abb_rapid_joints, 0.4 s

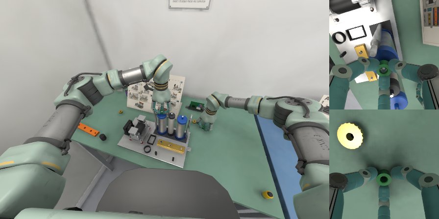R joints 83 34 -111 78 -112 76 -58, 558 -241 875, -1 -1 -100, -14 -99 1, 25, tips 0 -20 146, 18 10 146, -18 10 147. L joints 86 17 -79 92 -136 123 31, 510 39 1069, 0 0 -100, 100 -1 0, 16, tips 0 16 146, 15 -8 146, -14 -8 146. Torso joints 456. Base. Camera 109 3 1493, 70 4 -72, 5 -100 0
T_ROB_R: MoveAbsJ [83.5,33.7,-111.4,78.0,-112.1,76.4,-57.7], vmax, fine, tool0;
T_ROB_R: g_MoveTo 25.0;
T_ROB_R: Set_thumb [0.0,-20.3,146.4];
T_ROB_R: Set_index [18.0,10.4,146.5];
T_ROB_R: Set_middle [-17.7,10.2,146.6];
T_ROB_L: MoveAbsJ [86.3,17.2,-79.5,91.7,-136.4,123.0,30.6], vmax, fine, tool0;
T_ROB_L: g_MoveTo 16.2;
T_ROB_L: Set_thumb [0.0,15.8,145.8];
T_ROB_L: Set_index [14.6,-8.1,145.8];
T_ROB_L: Set_middle [-13.8,-7.7,145.9];
Set_torso [456.3];
Set_base [0.0,0.0,0.0];

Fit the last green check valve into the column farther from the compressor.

T_ROB_R: g_MoveTo 4.0;
T_ROB_R: Set_thumb [0.0,-14.6,146.4];
T_ROB_R: Set_index [12.8,7.7,146.5];
T_ROB_R: Set_middle [-12.6,6.6,146.7];
T_ROB_L: MoveAbsJ [85.2,17.3,-79.8,91.9,-136.9,122.0,31.1], vmax, fine, tool0;
T_ROB_L: g_MoveTo 1.4;
T_ROB_L: Set_thumb [1.0,4.7,140.7];
T_ROB_L: Set_index [-3.3,1.9,134.9];
T_ROB_L: Set_middle [0.3,-1.5,138.8];
Set_base [-0.1,0.0,0.0];
